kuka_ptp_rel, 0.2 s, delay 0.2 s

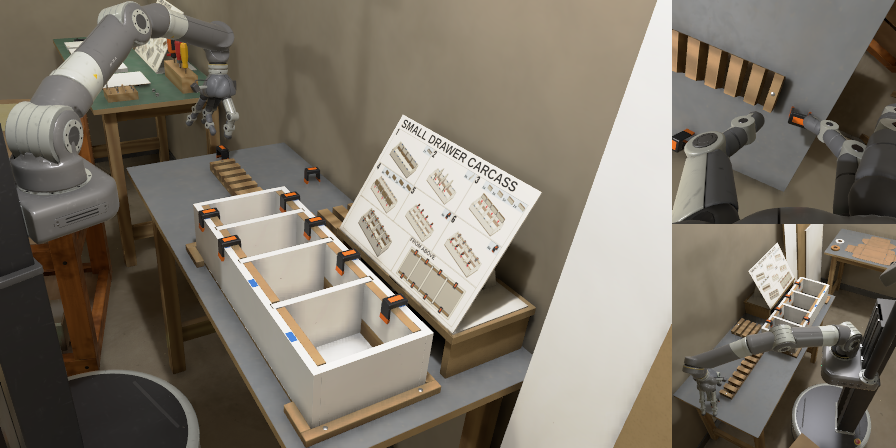R joints -35 63 -21 50 -15 96 -101, 689 277 116, -13 -16 -98, -3 99 -15, 53, tips 0 -39 176, 30 124 157, 0 37 178, -30 125 157. Torso joints 762. Base. Camera -378 -1221 835, 64 58 -50, 69 -72 5

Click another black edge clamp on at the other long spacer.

PTP_REL {A1 0.36, A2 2.20, A3 0.00, A4 -3.88, A5 -0.92, A6 2.25, A7 -1.10}
GRIP(52.8)
